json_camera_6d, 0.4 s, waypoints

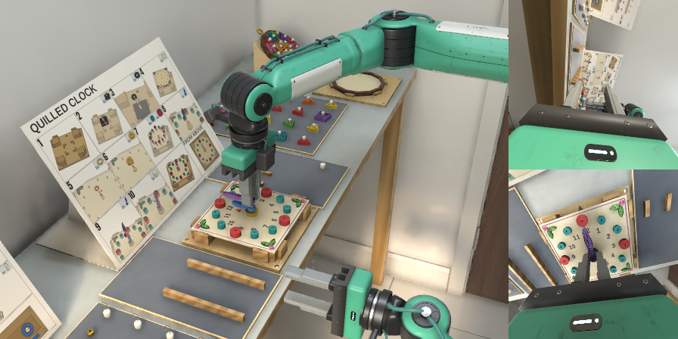R -7 50 1186, 2 83 55, 53 -48 70, 14. L 62 185 1004, -91 -21 36, -2 -83 -56, 44. Base. Camera 768, -3 -83 -55
{"right": {"position": [-0.007, 0.050, 1.186], "rotation": [-0.847, -0.276, 0.454, 0.530, -0.477, 0.701], "gripper": 0.014}, "left": {"position": [0.062, 0.185, 1.004], "rotation": [-0.414, 0.515, -0.750, -0.022, -0.830, -0.558], "gripper": 0.044}, "base": [0.000, 0.000, 0.000]}

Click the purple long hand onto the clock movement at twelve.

{"right": {"position": [-0.006, 0.060, 1.193], "rotation": [-0.848, -0.276, 0.454, 0.530, -0.477, 0.701], "gripper": 0.000}, "left": {"position": [0.062, 0.184, 1.004], "rotation": [-0.414, 0.514, -0.751, -0.021, -0.830, -0.557], "gripper": 0.044}, "base": [0.000, 0.000, 0.000]}
